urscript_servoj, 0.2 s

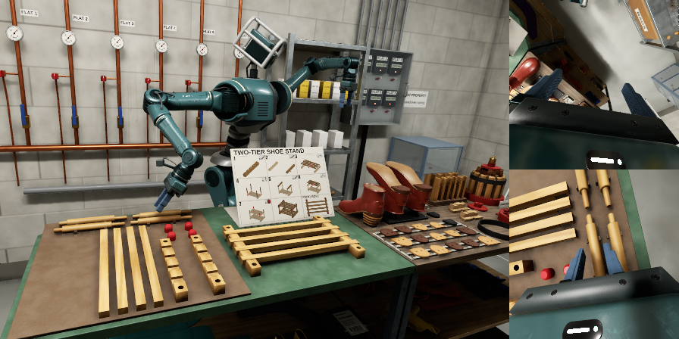R joints 89 123 -125 111 -135 77 131, 68 -648 75, -33 -46 -82, -81 59 0, 34. L joints -18 126 35 103 126 -93 31, 390 334 417, 0 0 -100, 0 100 0, 110. Torso joints 447. Base. Camera 935 -1474 578, -48 83 -28, 85 52 7
servoj([1.5459, 2.1478, -2.1730, 1.9406, -2.3546, 1.3401, 2.2870]) # right
rq_move(176) # right
servoj([-0.3130, 2.1974, 0.6036, 1.8037, 2.1965, -1.6204, 0.5386]) # left
rq_move(0) # left
set_torso([0.447])
set_base([0.000, 0.000, 0.0000])

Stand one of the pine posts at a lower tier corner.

servoj([1.5763, 2.1153, -2.2463, 1.9047, -2.3732, 1.3073, 2.3205]) # right
servoj([-0.3128, 2.1995, 0.6048, 1.8014, 2.1983, -1.6221, 0.5381]) # left
set_torso([0.446])
